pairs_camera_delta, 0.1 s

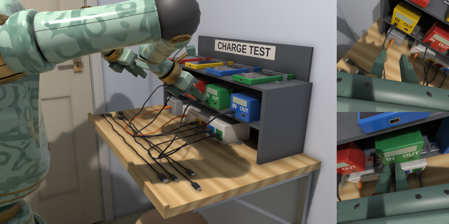R 100 -45 935, 69 50 52, 45 27 -85, 11. L -99 -132 1047, 53 43 73, 73 20 -65, 30. Base. Camera 372, -1 -95 -30

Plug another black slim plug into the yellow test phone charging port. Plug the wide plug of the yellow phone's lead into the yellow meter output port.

R: position x=+11 y=-1 z=+5 rotation rx=+0.2 ry=+0.1 rz=-0.4 grip=-11 | L: position x=+1 y=+1 z=+1 rotation rx=-0.1 ry=+0.0 rz=+0.1
